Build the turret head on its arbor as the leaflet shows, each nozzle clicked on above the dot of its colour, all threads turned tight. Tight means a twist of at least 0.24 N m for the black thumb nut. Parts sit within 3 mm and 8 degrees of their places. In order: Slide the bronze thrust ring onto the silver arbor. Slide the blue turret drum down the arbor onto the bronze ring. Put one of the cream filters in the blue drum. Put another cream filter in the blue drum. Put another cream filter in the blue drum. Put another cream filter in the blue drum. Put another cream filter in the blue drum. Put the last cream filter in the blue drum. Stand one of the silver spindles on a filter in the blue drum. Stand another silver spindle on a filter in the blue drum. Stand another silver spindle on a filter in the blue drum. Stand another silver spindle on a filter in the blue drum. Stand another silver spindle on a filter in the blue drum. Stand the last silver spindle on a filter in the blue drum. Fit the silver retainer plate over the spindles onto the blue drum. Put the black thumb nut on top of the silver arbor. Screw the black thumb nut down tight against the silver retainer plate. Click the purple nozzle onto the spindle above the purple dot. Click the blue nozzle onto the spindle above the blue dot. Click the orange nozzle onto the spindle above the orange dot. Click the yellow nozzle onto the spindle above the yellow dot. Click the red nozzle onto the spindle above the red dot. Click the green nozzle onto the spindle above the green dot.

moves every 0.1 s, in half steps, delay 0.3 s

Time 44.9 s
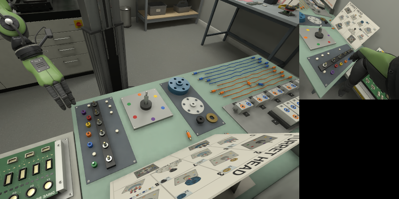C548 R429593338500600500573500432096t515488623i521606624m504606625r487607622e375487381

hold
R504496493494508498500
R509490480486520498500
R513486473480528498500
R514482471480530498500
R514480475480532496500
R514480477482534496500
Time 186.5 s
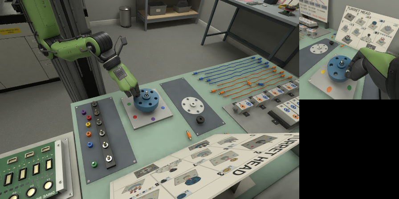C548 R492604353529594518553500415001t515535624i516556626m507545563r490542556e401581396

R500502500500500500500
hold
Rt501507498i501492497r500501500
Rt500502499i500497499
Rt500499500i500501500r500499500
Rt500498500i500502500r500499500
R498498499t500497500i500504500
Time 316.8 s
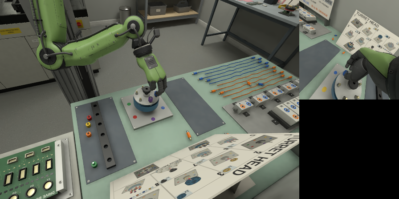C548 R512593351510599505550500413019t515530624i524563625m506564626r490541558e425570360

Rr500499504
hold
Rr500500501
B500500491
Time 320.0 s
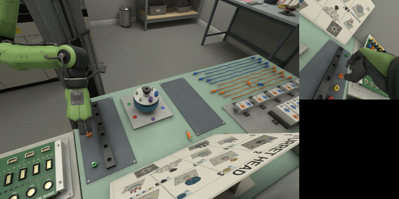C548 R451610316486599495532500405021t515529625i523565626m506565625r490540566e376563358

R502504501
hold
hold
hold
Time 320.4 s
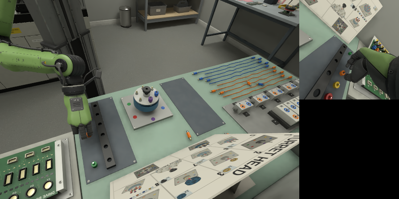C548 R450614315485599494538500408021t515529625i523565626m506565625r490540566e374562359

hold
R499516502500490500500
R499532504500482500500
R498536503500482500500
R499528502500486500500
R500516500
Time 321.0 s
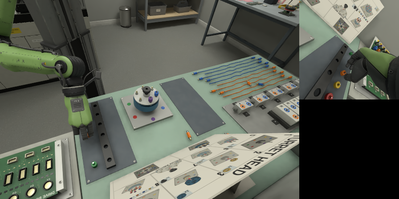C548 R450617316486599493544500410021t515529625i523565626m506565625r490540566e374563360

hold
hold
hold
Rt500506500i500494500m500495500
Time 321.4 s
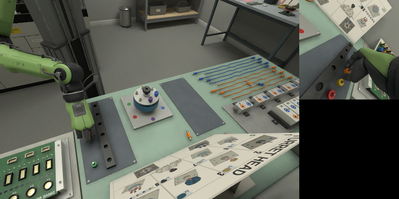C548 R450621316486599492549500413021t515529625i523565626m506565625r490540566e373563362

hold
Rt500506500i500494500m500495500
Rt500505500i500494500m500495500
Rt501500500i500499500m500495500
Rt501506498i500496498m500498498
Rt502516495i499493497m500495497r500501498
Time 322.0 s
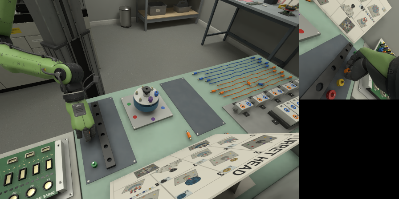C548 R450621316486599492549500413012t514533625i524560626m506560626r490540566e373563362

Rt502520493i498491496m500494496r500500497
R502486501500506500500t502518494i498491497r500500497
R503460502500516500500m499493497r500500497
R514436512500518500500r500500497
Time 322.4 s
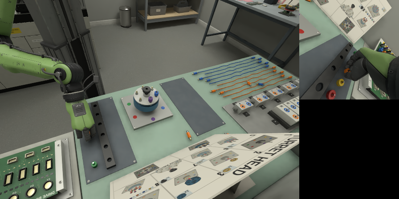C548 R450621316486599492549500413010t515534625i524558626m506559625r490540565e373563362

R528424527r500500497
R541428539500494500500t502518493i498489496m500492496r500500497
R550446547500476500500t502520492i497488496m500491496r500501497
R554466552500466500500t503522492m500490496
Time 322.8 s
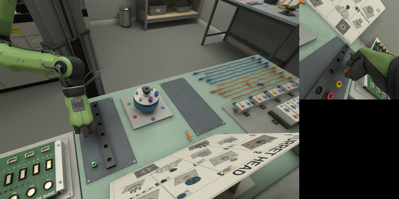C548 R451612318486599494541500409008t515535624i524558626m506559625r490540561e376563360

R553476554500462500500r500501498
R554480552500464500500i498487495r500501499
R557482555500464500500
R559482558500464500500r499501499
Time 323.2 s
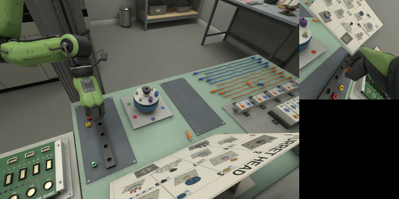C548 R462601327487599491556500417008t514536624i524558626m506559625r490541557e382569365

R561482560500464500500
R561480560500464500500
R562480561500464500500
R561480562500464500500
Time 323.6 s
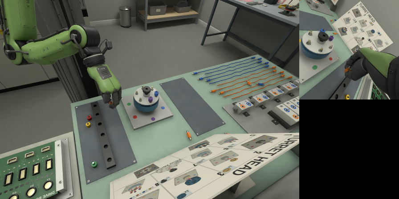C548 R473597338490599488576500435007t515536624i525558626m506559625r490543556e393576375

R565480565500462500500
R563486564500462500500
R561498560500466500500
R546512546500474500500
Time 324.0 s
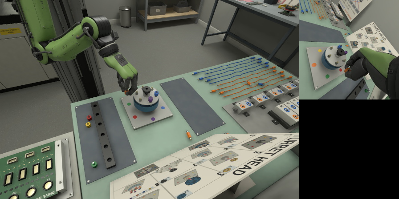C548 R486593350493599486590500457007t515536624i525558626m506559625r489543556e408580388

R525520527500486500500
R509518511500494500500
hold
R502502501
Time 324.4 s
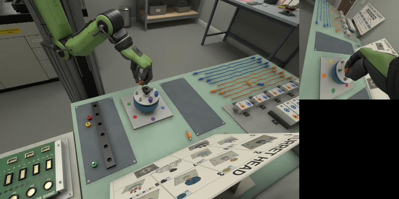C548 R497593361496599484598500478007t515536624i525558626m506559625r489543556e417580398

hold
hold
R500504503
R500508503
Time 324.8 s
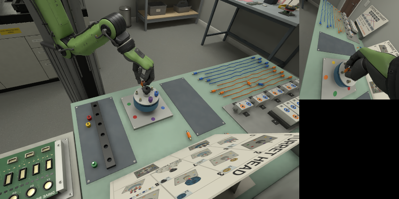C548 R498595361497599484598500480007t515536624i525558626m506559625r489543556e417580398

R499512502
R500512500
R500510500
R500510500
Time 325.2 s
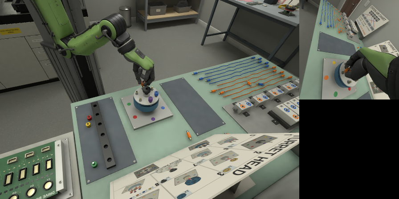C548 R498596362497599485598500480007t515536624i525558626m506559625r489543556e416580399

Rt504522491i496487494m499489494
hold
hold
hold
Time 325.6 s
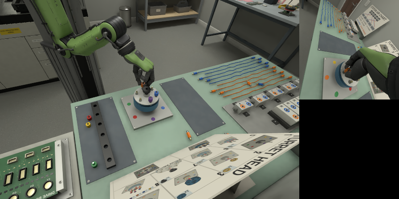C548 R498598362497599484598500479007t514536624i525557626m506559625r489543556e415580399

R500514500i497487495m500491496
R500522500
R500524500502502501500
R500524500
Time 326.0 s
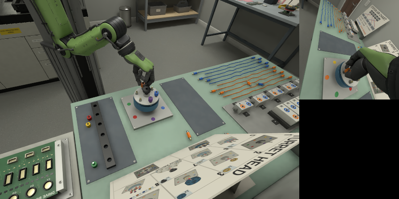C548 R498598362497599484598500479007t514535624i524557625m505558624r489543556e415580399

R501520498
R500514500
R498504499
R498494499
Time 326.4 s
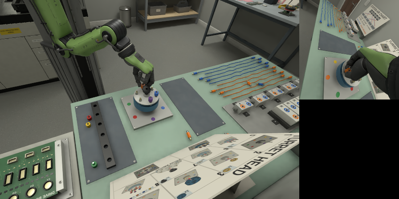C548 R498600362498599485598499479007t514535624i523557625m505557624r489543556e415580400

R500494500
hold
hold
hold
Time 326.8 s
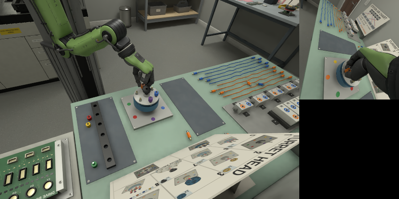C548 R498600362497599485598500479007t515535624i524557625m505558624r489543556e415581399

Rt502517494i498490497m500493497
R500498500t501506498i499497499m500498499
Rt500499500i500501500m500501500
R500492500t500498500i500502500m500502500
